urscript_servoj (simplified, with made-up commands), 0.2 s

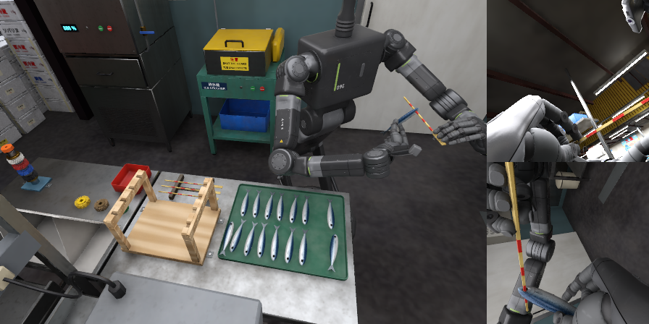R joints 36 26 -37 100 120 -80 73, 317 16 282, -74 59 34, 24 69 -68, 8, tips 17 30 124, 16 61 126, 7 45 63, -10 43 56, -22 42 51. L joints 54 23 -48 66 -15 79 97, 454 16 332, -38 -91 -17, 1 19 -98, 0, tips 17 -38 125, 27 -50 124, 4 -53 124, -12 -52 121, -27 -51 110. Torso joints 380. Base. Camera 834 -751 876, -69 26 -68, 41 91 -7
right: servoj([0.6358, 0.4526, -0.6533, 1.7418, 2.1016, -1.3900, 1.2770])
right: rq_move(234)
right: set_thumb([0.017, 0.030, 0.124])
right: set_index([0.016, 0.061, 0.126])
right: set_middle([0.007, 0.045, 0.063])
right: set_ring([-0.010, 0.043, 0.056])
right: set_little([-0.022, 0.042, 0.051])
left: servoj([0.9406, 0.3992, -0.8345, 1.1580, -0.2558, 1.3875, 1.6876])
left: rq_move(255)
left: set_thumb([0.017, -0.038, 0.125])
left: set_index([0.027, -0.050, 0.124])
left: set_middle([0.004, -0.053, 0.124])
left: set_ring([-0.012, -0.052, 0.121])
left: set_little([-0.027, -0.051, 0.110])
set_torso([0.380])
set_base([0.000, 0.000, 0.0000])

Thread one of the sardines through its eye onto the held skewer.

right: servoj([0.6796, 0.4389, -0.6395, 1.6343, 2.1196, -1.4418, 1.2263])
right: rq_move(255)
right: set_thumb([0.017, 0.041, 0.121])
right: set_index([0.018, 0.050, 0.123])
right: set_ring([-0.010, 0.044, 0.056])
right: set_little([-0.021, 0.042, 0.051])
left: servoj([0.9400, 0.3999, -0.8345, 1.1593, -0.2555, 1.3862, 1.6883])
left: set_thumb([0.020, -0.069, 0.110])
left: set_index([0.020, -0.036, 0.117])
left: set_middle([0.004, -0.049, 0.122])
left: set_ring([-0.011, -0.047, 0.119])
set_base([0.000, 0.000, 0.0003])
